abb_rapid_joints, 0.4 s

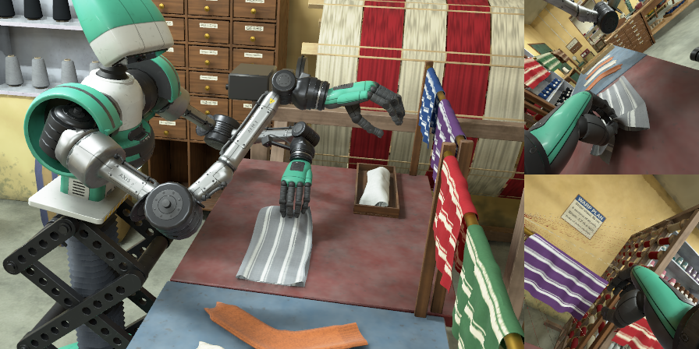R joints 73 23 -36 97 7 -69 39, 703 -122 1173, 71 0 -70, 70 -1 71, 32, tips 15 24 124, 21 70 125, 4 70 125, -13 71 122, -27 73 110. L joints 50 36 -39 95 94 -76 -55, 487 59 861, -2 -25 -97, 3 97 -25, 1, tips 16 -43 122, 21 -58 124, 4 -59 125, -13 -55 122, -28 -58 109. Torso joints 210. Base. Camera 641 -1246 1513, -15 91 -39, 98 18 3
T_ROB_R: MoveAbsJ [73.3,23.0,-35.9,97.3,6.8,-69.1,39.4], vmax, fine, tool0;
T_ROB_R: g_MoveTo 31.9;
T_ROB_R: Set_thumb [14.7,23.5,124.2];
T_ROB_R: Set_index [21.1,70.3,125.4];
T_ROB_R: Set_middle [3.9,70.5,125.1];
T_ROB_R: Set_ring [-12.7,70.9,121.6];
T_ROB_R: Set_little [-27.3,72.8,109.6];
T_ROB_L: MoveAbsJ [49.6,35.6,-38.8,95.2,94.0,-76.2,-55.2], vmax, fine, tool0;
T_ROB_L: g_MoveTo 1.0;
T_ROB_L: Set_thumb [15.8,-42.9,121.7];
T_ROB_L: Set_index [21.2,-58.3,124.3];
T_ROB_L: Set_middle [3.9,-59.4,124.6];
T_ROB_L: Set_ring [-12.6,-55.2,121.8];
T_ROB_L: Set_little [-28.0,-57.5,109.3];
Set_torso [209.9];
Set_base [0.0,0.0,0.0];

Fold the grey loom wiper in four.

T_ROB_R: g_MoveTo 31.8;
T_ROB_R: Set_thumb [14.9,23.4,124.3];
T_ROB_R: Set_index [21.1,70.4,125.3];
T_ROB_R: Set_ring [-12.7,70.3,121.7];
T_ROB_R: Set_little [-27.3,73.0,109.6];
T_ROB_L: MoveAbsJ [52.8,33.7,-41.4,96.2,90.1,-76.8,-49.8], vmax, fine, tool0;
T_ROB_L: g_MoveTo 0.0;
T_ROB_L: Set_thumb [16.6,-48.7,119.2];
T_ROB_L: Set_index [20.9,-53.2,122.6];
T_ROB_L: Set_middle [4.1,-57.4,123.7];
T_ROB_L: Set_ring [-12.5,-55.0,121.7];
T_ROB_L: Set_little [-27.0,-57.8,109.3];
Set_base [0.2,0.0,0.0];
